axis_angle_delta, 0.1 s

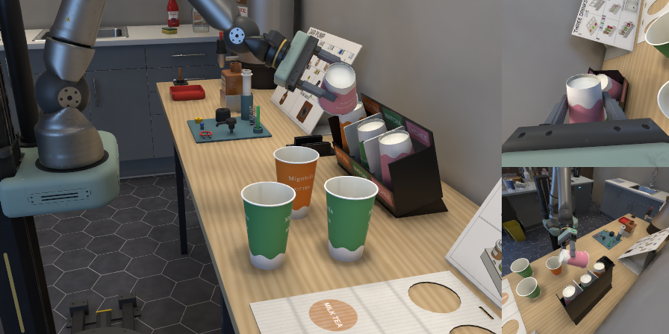R 599 -235 265, 79 -48 -38, -56 -32 -76, 60. Camera 180 -1163 502, 23 89 -39, 97 -25 0

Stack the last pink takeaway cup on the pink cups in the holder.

position: 1.4 -2.3 1.8; rotation: -1.00 -0.03 -0.03 15.8; gripper: 5.9
